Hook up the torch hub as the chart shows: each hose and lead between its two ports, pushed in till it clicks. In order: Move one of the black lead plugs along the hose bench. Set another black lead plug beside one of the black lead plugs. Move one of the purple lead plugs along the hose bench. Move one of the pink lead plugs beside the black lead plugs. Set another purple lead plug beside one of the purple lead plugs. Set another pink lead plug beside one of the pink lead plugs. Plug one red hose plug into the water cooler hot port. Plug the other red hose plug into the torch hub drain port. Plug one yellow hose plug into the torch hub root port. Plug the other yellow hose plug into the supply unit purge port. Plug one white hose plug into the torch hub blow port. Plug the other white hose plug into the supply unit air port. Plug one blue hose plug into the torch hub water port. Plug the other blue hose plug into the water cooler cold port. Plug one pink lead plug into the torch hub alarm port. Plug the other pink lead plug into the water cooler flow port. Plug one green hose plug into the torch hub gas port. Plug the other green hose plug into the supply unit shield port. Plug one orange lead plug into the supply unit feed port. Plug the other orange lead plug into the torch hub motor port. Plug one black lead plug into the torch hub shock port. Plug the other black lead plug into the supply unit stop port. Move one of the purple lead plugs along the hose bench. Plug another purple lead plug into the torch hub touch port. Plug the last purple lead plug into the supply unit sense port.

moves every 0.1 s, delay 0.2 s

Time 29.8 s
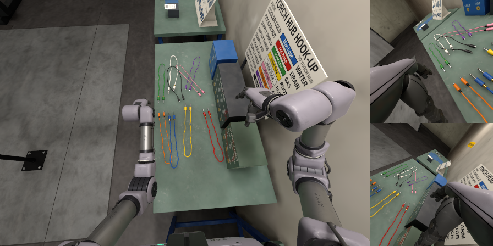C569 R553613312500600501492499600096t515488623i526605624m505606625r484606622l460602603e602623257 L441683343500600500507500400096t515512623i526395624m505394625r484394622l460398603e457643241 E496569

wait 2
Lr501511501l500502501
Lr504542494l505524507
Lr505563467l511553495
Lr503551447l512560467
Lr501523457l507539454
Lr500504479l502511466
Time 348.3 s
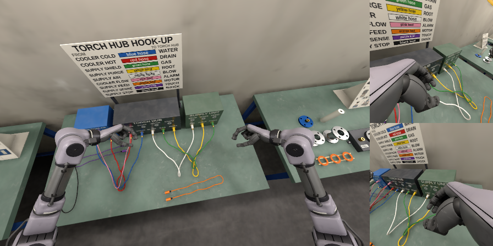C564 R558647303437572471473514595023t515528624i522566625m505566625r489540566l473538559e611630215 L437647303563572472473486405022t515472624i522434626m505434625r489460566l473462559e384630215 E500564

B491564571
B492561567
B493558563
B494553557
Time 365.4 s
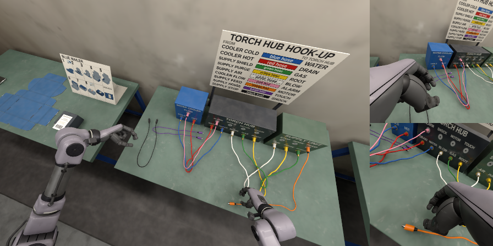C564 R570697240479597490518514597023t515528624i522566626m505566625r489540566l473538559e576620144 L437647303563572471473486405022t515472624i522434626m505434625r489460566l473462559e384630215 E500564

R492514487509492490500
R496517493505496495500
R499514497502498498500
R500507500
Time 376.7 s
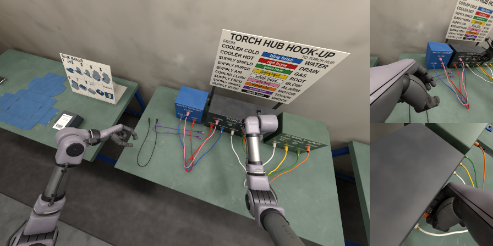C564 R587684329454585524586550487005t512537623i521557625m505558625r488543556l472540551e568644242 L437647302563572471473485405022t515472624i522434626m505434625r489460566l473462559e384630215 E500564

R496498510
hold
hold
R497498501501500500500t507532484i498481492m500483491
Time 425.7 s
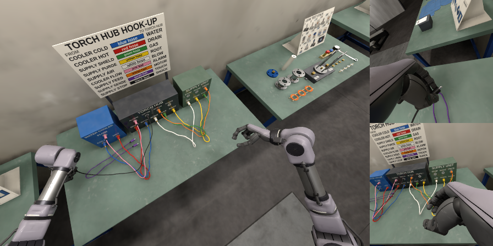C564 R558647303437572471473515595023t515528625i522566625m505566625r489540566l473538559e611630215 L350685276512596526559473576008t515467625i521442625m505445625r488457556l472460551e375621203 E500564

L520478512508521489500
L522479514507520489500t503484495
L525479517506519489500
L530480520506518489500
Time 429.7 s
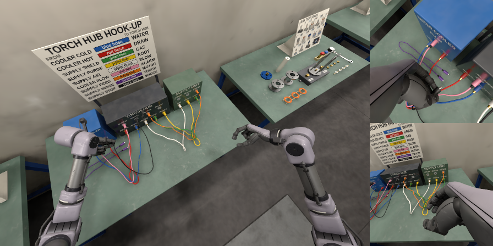C564 R558647303437572471473515595023t515528625i522566625m505566625r489540566l473538559e608630214 L401669307558576530572435524008t515467625i521442626m505445625r488457555l472460551e394639218 E500564

B526437501
B527435501
B527434500
B526435500
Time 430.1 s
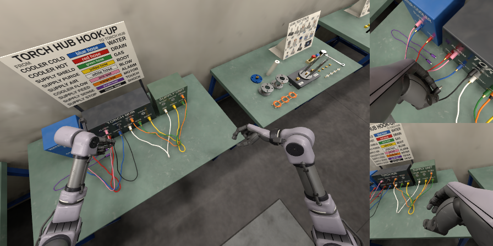C564 R558647303437572471473515595023t515528625i522566625m505566625r489540566l473538559e611630215 L401669307558576530572435524008t515467625i521442626m505445625r488457555l472460551e397639219 E500564

B525437500
B525440500
B523445500
B520450501
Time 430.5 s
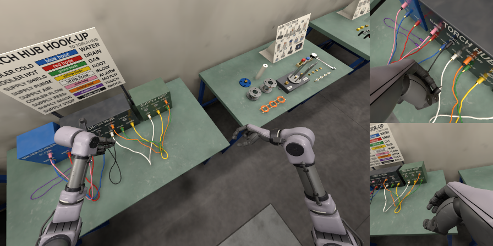C564 R558647303437572471473515595023t515528625i522566625m505566625r489540566l473538559e611630215 L401669307558576530572435524008t515467625i521442626m505445625r488457555l472460551e396639219 E500564

B518456501
B515463500
B511472500
B508481500
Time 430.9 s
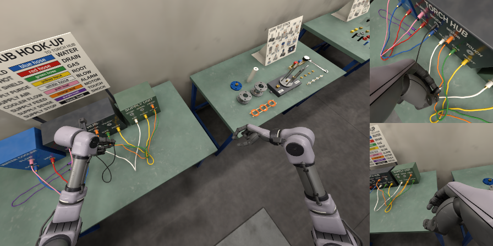C564 R558647303437572471473514595023t515528625i522566625m505566625r489540566l473538559e611630215 L401669308558576530572435524008t515467625i521442626m505445625r488457555l472460551e396639219 E500564

B504490500
hold
hold
hold
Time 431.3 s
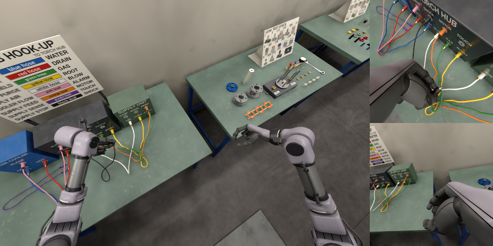C564 R558647303437572471473515595023t515528625i522566625m505566625r489540566l473538559e611630215 L401669307558576530572435524008t515467625i521442626m505445625r488457555l472460551e397639219 E500564

hold
hold
hold
L503502508500499501500
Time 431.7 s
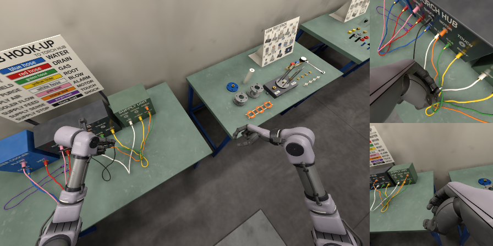C564 R558647303437572471473515595023t515528625i522566625m505566625r489540566l473538559e611630215 L401669307558576530572435524008t515467625i521442626m505445625r488457555l472460551e397639219 E500564

L508506516500497502500
L514510527499495504500
L518514535499492506500
L521517539499490508500
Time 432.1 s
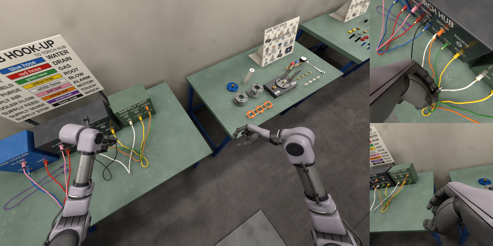C564 R558647303437572471473515595023t515528625i522566625m505566625r489540566l473538559e611630215 L403671314555578531573438527008t515467625i521442626m505445625r488457555l472460551e407643227 E500564

L521519539498490508500
L519519535498491508500
L516518530498492507500
L513516523499494505500
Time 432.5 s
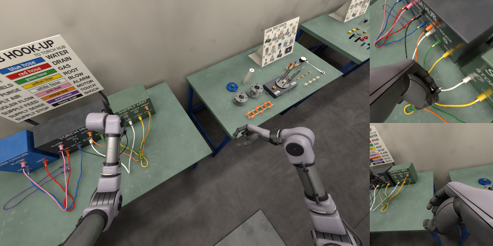C564 R558647303437572471473515595023t515528625i522566625m505566625r489540566l473538559e611630215 L411679330542583536575446539008t515467625i521442626m505445625r488457555l472460551e429643244 E500564

L508512515
L503506507
L501502502500499501500
hold
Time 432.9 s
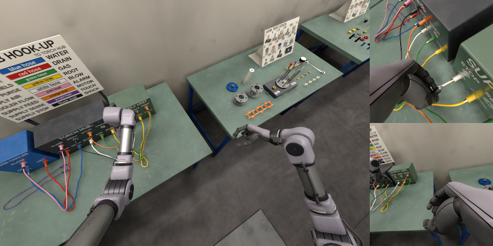C564 R558647303437572471473515595023t515528625i522566625m505566625r489540566l473538559e611630215 L415684337537586537575450543008t515467625i521442626m505445625r488457555l472460551e436641251 E500564

hold
hold
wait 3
L495500506501504500500
L490500512502509501500
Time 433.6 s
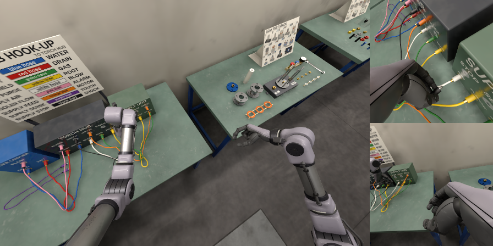C564 R558647303437572471473515595023t515528625i522566625m505566625r489540566l473538559e611630215 L415684337536586537575450544008t515467625i521442625m505445625r488457555l472460551e436641251 E500564

L486499518503511502500
L485500520502510501500t503484495
L486500520502507501500
L488499518501504501500
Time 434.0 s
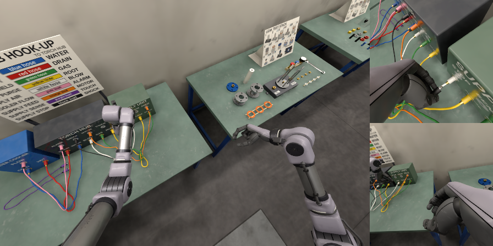C564 R558647303437572471473515595023t515528625i522566625m505566625r489540566l473538559e611630215 L410684342539585535580450533008t515467625i521442625m505445625r488457555l472460551e432638255 E500564

L492500513
L495500510
L496499508501500500500
L497499506
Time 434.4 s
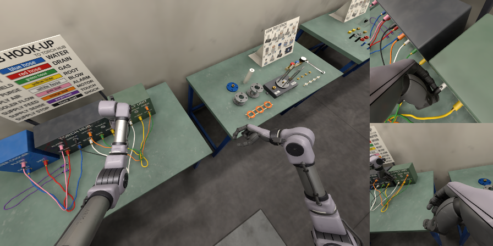C564 R558647303437572471473514595023t515528625i522566625m505566625r489540566l473538559e611630215 L406684349540585533582450528008t516467625i521442626m505445625r488457555l472460551e430633261 E500564

L498499503
hold
hold
L499499502
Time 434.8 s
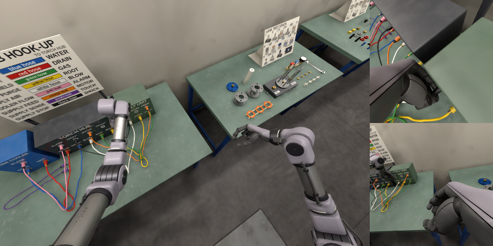C564 R558647303437572471473515595023t515528625i522566625m505566625r489540566l473538559e611630215 L405684351541585533582450527008t515467625i521442625m505445625r488457555l472460551e430632262 E500564

L498499503t504475491i499511496m500512494r500500501l500500501
L497498505t505464483i499517493m500517490
L497497506501499501500t506463481i499518492m500518489
L497496507502499501500t506462481m500519489
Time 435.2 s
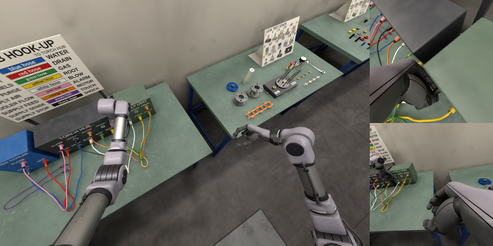C564 R558647303437572471473515595023t515528625i522566625m505566625r489540566l473538559e611630215 L405684351541585533582450528007t515466624i521443625m505445625r488457556l472460551e430631263 E500564

L497496507l500500499
L497495508t507463482i499518492r500500499
L497495508502500501500
L498494508
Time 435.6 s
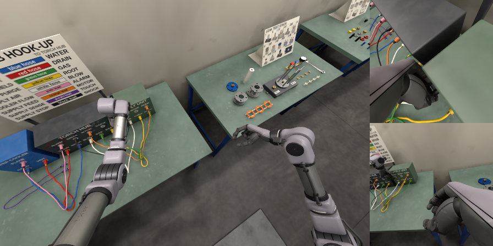C564 R558647303437572471473515595023t515528625i522566625m505566625r489540566l473538559e611630216 L404684352540585534582450528006t514466624i521443625m505445625r488457556l472460551e430631264 E500564

hold
hold
L500495509
L501495511
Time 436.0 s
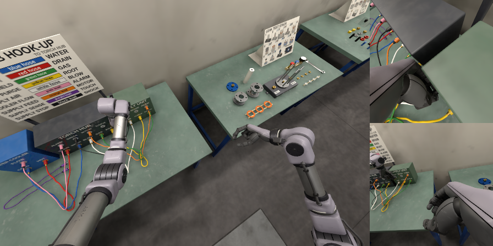C564 R558647303437572471473515595023t515528625i522566625m505566625r489540566l473538559e611630216 L404684352539585534582451528006t514466624i521443625m505445625r488457555l472460551e430631264 E500564

L502493511
L502492511t505463481i498519491m500518490
L500491510
L498490509
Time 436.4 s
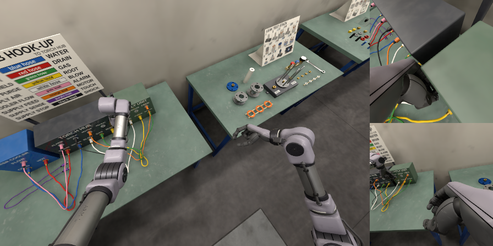C564 R558647303437572471473515595023t515528625i522566625m505566625r489540566l473538559e611630216 L405684352539585534582451529006t515465624i521442626m505445625r488457555l472460551e431630264 E500564

L496491508
L495491507
L495491507
hold
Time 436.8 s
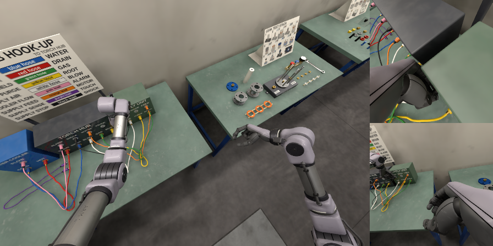C564 R558647303437572471473515595023t515528625i522566625m505566625r489540566l473538559e611630216 L405683352539585534582451528006t515464624i521442626m505445625r488457555l472460551e430631264 E500564

L495492508
hold
hold
L497497504501501500500t503472488i499515494m500514493
L498502500500501500500t501490497i500505498m500505498
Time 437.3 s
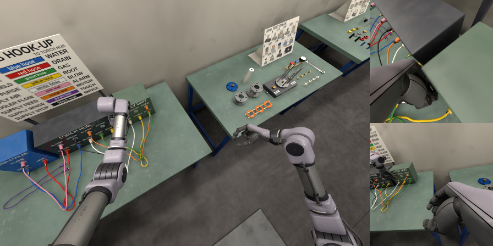C564 R558647303437572471473515595023t515528625i522566625m505566625r489540566l473538559e611630216 L405683352539585535582450528006t515464624i521442626m505445625r488457555l472460551e430631264 E500564

L498503500499502500500t500501500i500499500m500499500
L499501500
L499499499i500498500
L498496497t500499499i500498500m500499499
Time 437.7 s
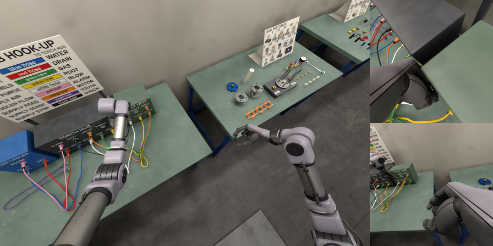C564 R558647303437572471473515595023t515528625i522566625m505566625r489540566l473538559e611630215 L405684352540585534582451528010t515468625i521441626m505443626r488457555l472460551e430631263 E500564

L495487487500502500500t500502499i500496500m500497499
L490478476500504500500t500505500i501493500m500492500r500501503l500501502
L479480467499508500500r500501505l500501504
L470485465498513500500i500497500r500501506l500501505
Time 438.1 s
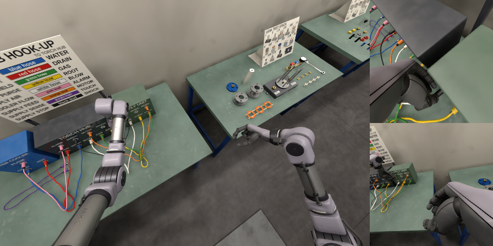C564 R558647303437572471473515595023t515528625i522566625m505566625r489540566l473538559e611630215 L402679346540585533583451526015t515469624i522437626m505440625r488458556l472460551e427635258 E500564

L466488466498516501500m500498500r500501506l500501505
L466490468498517501500r500501505l500501504
L466491469498518501500r500501504l500501504
L467491471498518501500
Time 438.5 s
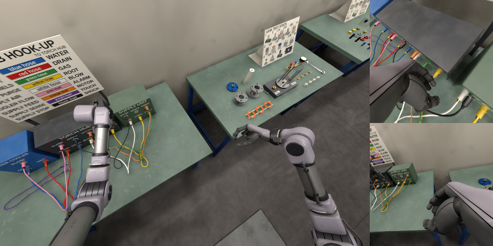C564 R558647303437572471473515595023t515528625i522566625m505566625r489540566l473538559e611630215 L389673331545587522588453508022t515472624i522434626m505435625r489459564l473462557e412638245 E500564

L467492471498519502500
L467494473499519502500
L466496473499519503500
L466497472499519504500
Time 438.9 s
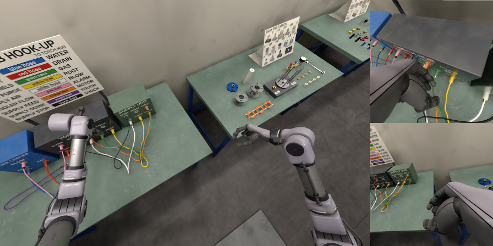C564 R558647303437572471473515595023t515528625i522566625m505566625r489540566l473538559e611630215 L373670317546589505588456482022t515472624i522434626m505435625r489460566l473462560e394633232 E500564

L466498473500518505500
L464500472501517505500
L463502472502516506500
L462504472503515507500
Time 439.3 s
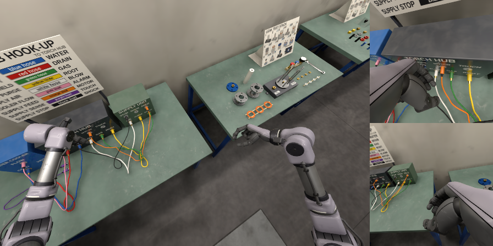C564 R558647303437572471473515595023t515528625i522566625m505566625r489540566l473538559e611630215 L360670307540592495584461462022t515472624i522434626m505435625r489460566l473462560e377622217 E500564

L461507472504514508500
L460510473505512509500
L459513473505511509500
L460516473506510509500
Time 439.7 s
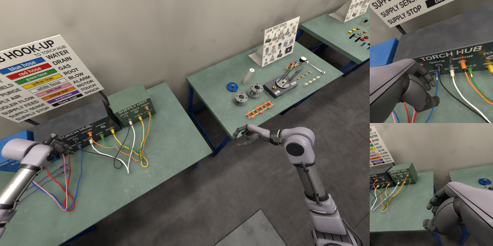C564 R558647303437572471473515595023t515528625i522566625m505566625r489540566l473538559e611630215 L341674293525596492577475441023t515472624i522434626m505435625r489460566l473462560e362599204 E500564

L460521473507509509500
L461525475507508508500
L462532475507507508500
L466538478507506507500
